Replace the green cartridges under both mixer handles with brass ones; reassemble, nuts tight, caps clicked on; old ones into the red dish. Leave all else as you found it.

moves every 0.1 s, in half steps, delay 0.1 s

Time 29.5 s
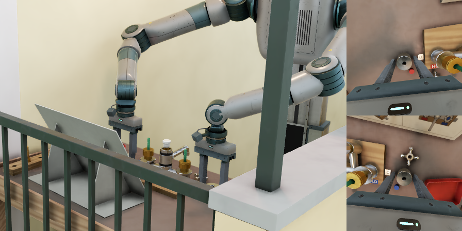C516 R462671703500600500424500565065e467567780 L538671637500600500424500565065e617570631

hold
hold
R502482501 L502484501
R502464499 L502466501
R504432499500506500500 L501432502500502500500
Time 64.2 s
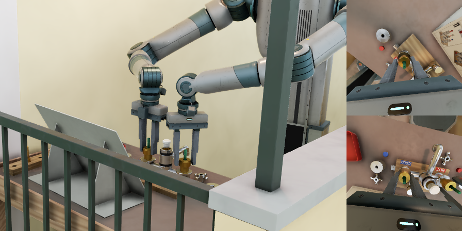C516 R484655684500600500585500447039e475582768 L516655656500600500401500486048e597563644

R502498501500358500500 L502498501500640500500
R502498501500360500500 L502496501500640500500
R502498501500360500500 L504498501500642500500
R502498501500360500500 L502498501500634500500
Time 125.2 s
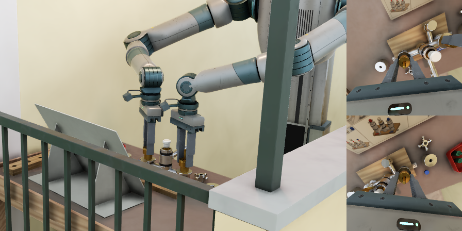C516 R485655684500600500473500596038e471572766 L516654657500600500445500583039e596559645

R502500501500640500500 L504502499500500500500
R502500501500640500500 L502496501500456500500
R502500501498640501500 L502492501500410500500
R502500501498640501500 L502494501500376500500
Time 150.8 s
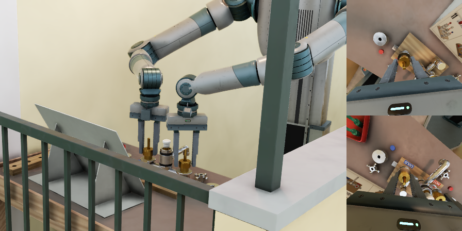C516 R484656684500600501593500463039e475581768 L516656657500600500402500480048e596562645

R502498501498642501500 L504498501501360502500
R504498501500642500500 L504498501501360502500
R504498501500642500500 L504498501500358500500
R504498501501640502500 L502498501500358500500
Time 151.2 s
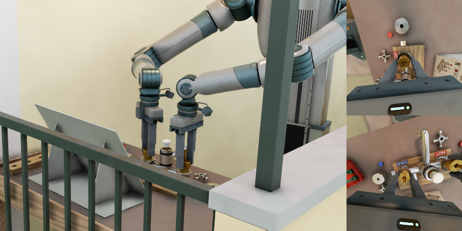C516 R484656684501600500535500406039e479587769 L516656657500600500449500414048e597564645

R504498501501640502500 L502498501500358500500
R504498501501640502500 L504498501500360500500
R504498501501634502500 L504498501500360500500
R504498501500600500500 L504498501500360500500
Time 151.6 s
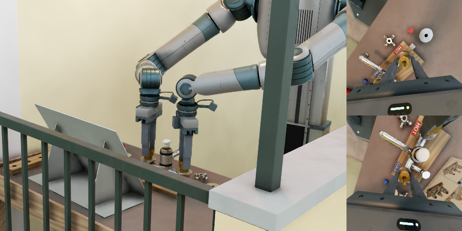C516 R484656684501600500455500411039e484594769 L516656657500600500530500404048e598566646

R504498501500558500510 L504496501498358501500
R504498501500524500509 L502496501498358501500
R502498501501500502500 L502498501500358500500e502524514
R502498501501454502500 L502498501500360500500
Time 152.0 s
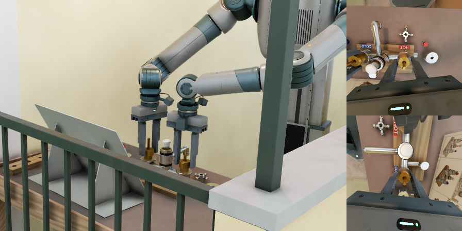C516 R485656684501600500427500432048e487598769 L516656657500600500591500458048e598568647

R502498499500408500500 L502498501500360500500
R502496499500376500500 L502498501500360500500
R502496501500364500500 L504498501500366500500
R502496501500360500500 L504498501500402500500
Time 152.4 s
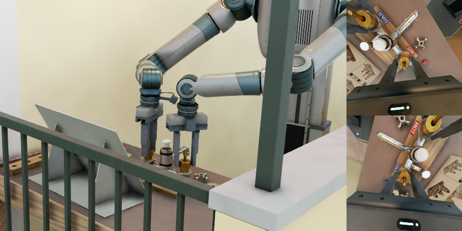C516 R485656684500600500470500405048e484594769 L516656657500600501592500539048e599573648

R502496501500360500500 L504498501500442500478
R502498501500360500500
R502498501500360500500 L502496501500500500500
R502498501500358500500 L502496501500544500500
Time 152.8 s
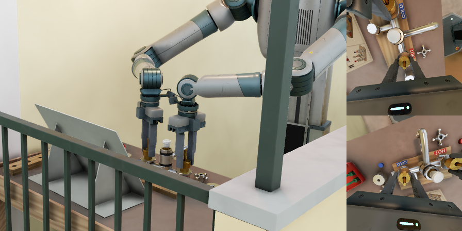C516 R485656684500600500550500414048e479587768 L516656657500600501573500568039e600575649

R502496501500358500500 L502496501500590500500
R502496501500360500500 L502496501500624500500
R502496501500360500500 L502498501500638500500
R502496501500360500500 L502498501500640500500
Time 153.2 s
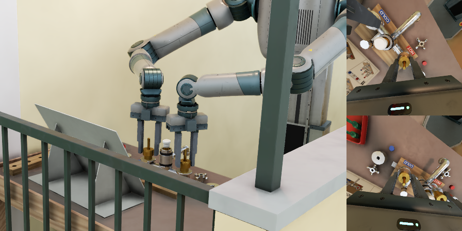C516 R485656684500600500598500479048e475581768 L516656657500600501597500523039e599573648

R502498501500358500500 L502498501500642500500
R502498499502358499500 L504498501500642500500
R502498499502360499500 L504498501500642500500
R502498501502360499500 L504498501500640500500
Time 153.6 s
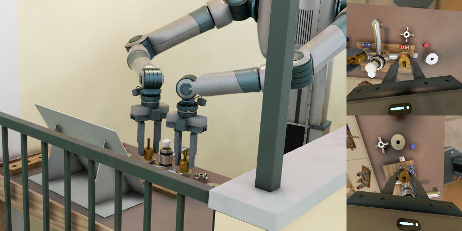C516 R485656684500600500581500559048e472576767 L516656657501600500582500443039e598569647

R502496501500360500500 L504498501500640500500
R504496501500358500500 L504498501500640500500
R504496501500358500500 L504498501500642500500
R502498499500358500500 L504498501500642500500
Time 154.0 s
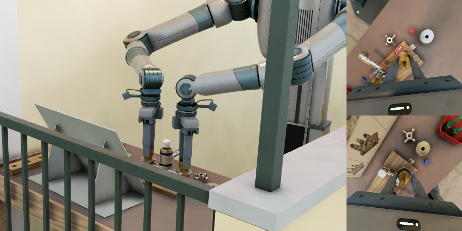C516 R485656684500600500511500599048e470571766 L516656657501600500514500401039e597566646

R502498501500360500500 L504498501500642500500
R502498499500360500500 L504498501500642500500
R502498501502366499500 L504498499500640500500
R502496501500402500500 L504498499500640500500
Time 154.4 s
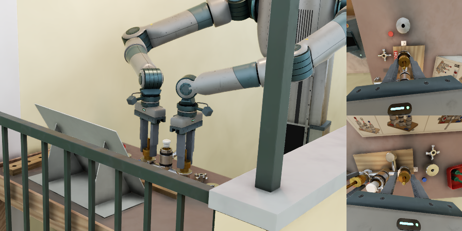C516 R484656684500600500434500575048e469567765 L516656657500600500435500424039e597563646

R502496501500444500478 L504498499500640500500
R502496501500478500500 L504498499500642500500
L504498499500634500500
L504496499500596500500
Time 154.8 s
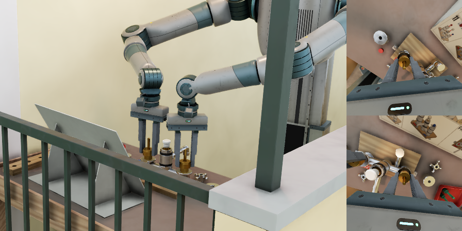C516 R485656684500600500412500548039e468566764 L516656657500600500400500496039e596561645

hold
hold
L504496499500504500500
hold
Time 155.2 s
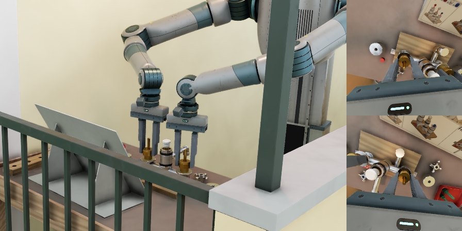C516 R485656684500600500412500548039e468566764 L516656657500600500404500527039e596560645

hold
R502498501500546500500 L504496499500546500500
R502498501500592500500 L504496499500592500500
R502498501500628500500 L502498499500628500500
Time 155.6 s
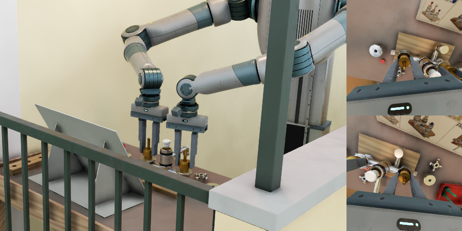C516 R485656684500600500419500559039e468566764 L516656657500600500408500540039e596560645

R502498501500638500500 L502498499500630500500
R502498501500640500500 L502498499500598500500
R502498501500640500500 L502496499500558500510
R502498501500640500500 L502496499500524500509
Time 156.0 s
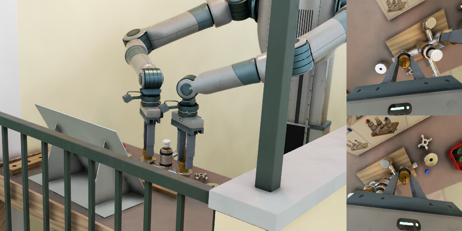C516 R485656684500600500486500599039e470569765 L516656657500600500453500589039e596559645

R502498501500642500500 L502496499500500500500
R502498501500642500500 L502498501500456500500
R502498501500642500500 L503498503500410500500
R502498501500640500500 L503498503500376500500
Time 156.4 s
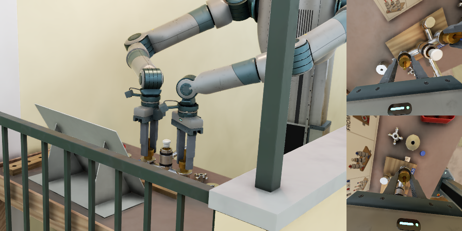C516 R485656684500600500564500577039e471574767 L516656656500600500447500585048e595559645

R502498501500640500500 L504498501500362500500
R502498501500640500500 L504498501500360500500e502518508
R502498501500642500500 L504498501500360500500
R503498503500642500500 L503498503500360500500
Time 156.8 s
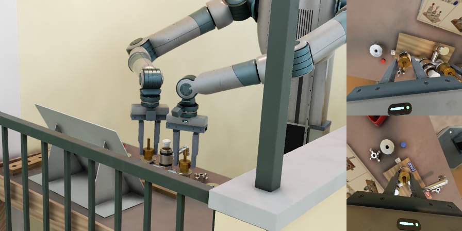C516 R484656684500600500599500515039e474578767 L516656656500600500405500531048e596560645

R503498503500642500500 L502496501500358500500
R503498503500642500500 L502496501498358501500
R505498503500640500500 L504496501498358501500
R504498501498640501500 L505498503500360500500
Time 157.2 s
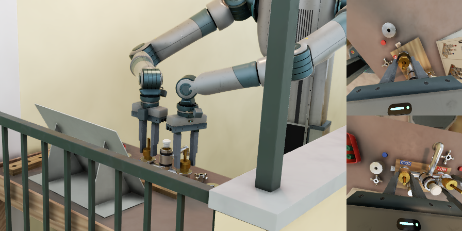C516 R484656684500600500570500429039e477583768 L516656656500600500419500442048e596563646

R504498501498642501500 L504498501501360502500
R504498501498646501500 L504498501501360502500
R504498501500648500500 L502496501498358501500
R502498501500648500500 L504498501500358500500
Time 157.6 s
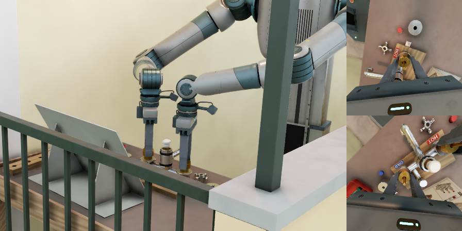C516 R484656684500600500498500400038e481589769 L516656657500600500488500401048e597565646

R502498501500644500500 L502498501500358500500
R502498501500612500500 L504498501500360500500
R502498501500570500508 L504498501500360500500
R502498501500534500500 L502496501500360500500
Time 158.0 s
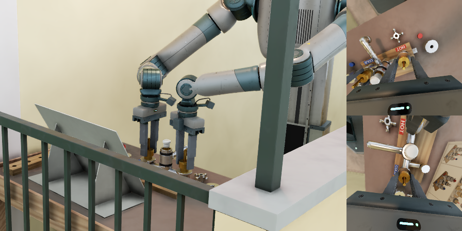C516 R485656684500600500434500425044e486596768 L516656656500600500566500425048e598567647

R504498501498508501500 L502498501498358501500
R504498499500460500500 L502498501500358500500e502526514
R502496499500412500500 L504498501500366500500
R502496499500376500500 L504498501500402500500
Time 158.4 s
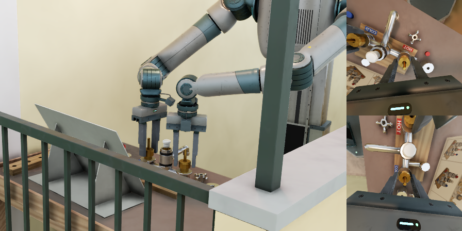C516 R485656684500600500437500423048e486597769 L516656657500600500600500498048e599570648

R502496501500362500500 L504498501500444500478
R504498501500360500500 L502496501500476500500
R502496501500360500500 L502498501500500500500
R502496501500360500500 L502498501500544500500
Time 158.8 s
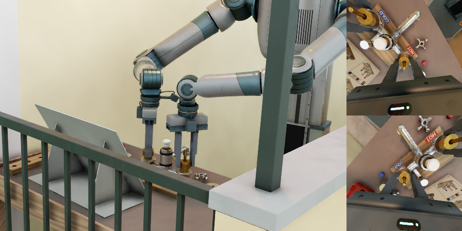C516 R485656684500600500501500400048e481590769 L516656656500600501595500532039e600573648

R502496501500366500500 L502498501500592500500
R502498501499402498500 L502498501500624500500
R502498501499444498478 L502498501500638500500
R502498501500476500500 L504498501500640500500
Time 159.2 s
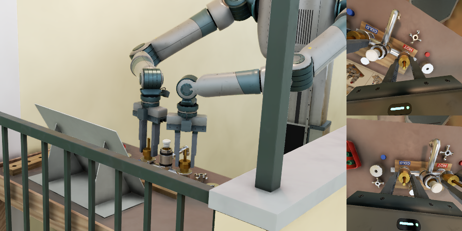C516 R485656684500600500573500432048e477583768 L516656656500600501598500481039e599571648

R502496499500496500500 L504498501500640500500
R502496499500520500500 L504498501500640500500
R502496501500546500500 L504498501500640500500
R502496501500568500500 L504498501500642500500
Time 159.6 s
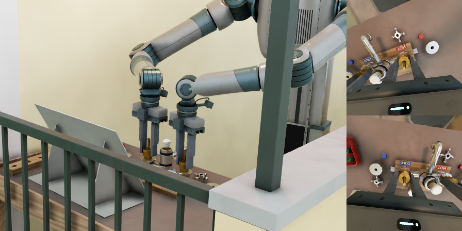C516 R485656684500600500575500433039e476583768 L515656657500600500561500421039e598568647

R502496501500574500500 L504498501500642500500
R502496501500564500500 L504498501500642500500
R502496501500548500500 L504498501500640500500
L504498499500640500500
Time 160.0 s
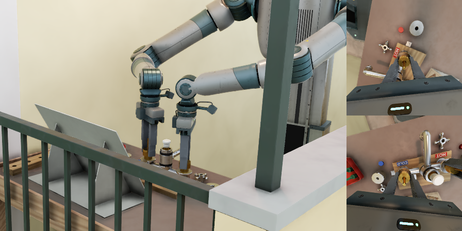C516 R485656684500600500548500413040e478586768 L515656657501600500482500402039e597565646

L504498499500640500500
L504498499500642500500
L504498499500642500500
L504498499500644500500
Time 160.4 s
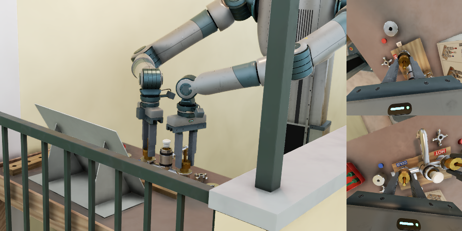C516 R485656684500600500541500409039e478586768 L516656657500600500411500454039e596563646

L504498499500648500500
L502498501500648500500
L502498501500652500500
L502498501500654500500
